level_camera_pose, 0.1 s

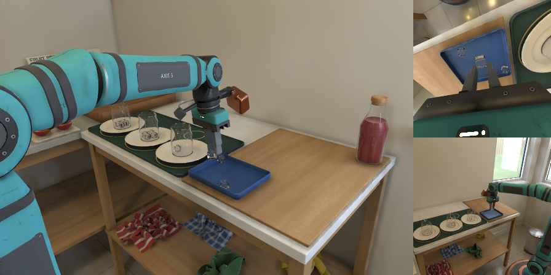R 7 390 820, 10 99 1, -62 6 78, 21. Camera 500, -2 40 92, 100 4 0
R502597455510599501438506578021

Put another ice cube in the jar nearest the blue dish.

R492591470510599497435509576018
